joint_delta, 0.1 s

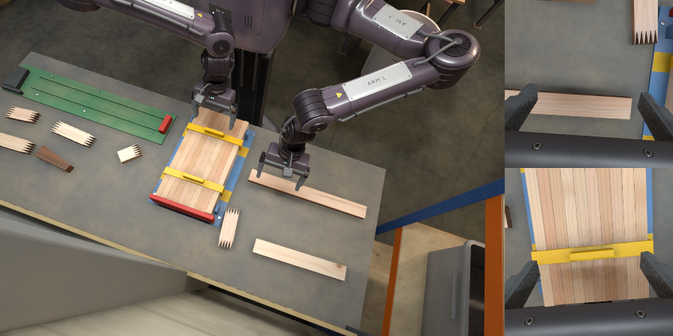R joints 111 3 -112 127 -69 -7 32, 317 6 169, 24 0 -97, 0 -100 0, 110. L joints 111 66 -123 125 -64 -15 -34, 438 261 163, 29 -1 -96, 0 -100 1, 110. Torso joints 798. Base. Camera 745 232 933, -38 -7 -92, -33 94 6

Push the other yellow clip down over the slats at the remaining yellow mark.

R499500499499501499499500 L502511498502498495489500 B500500500
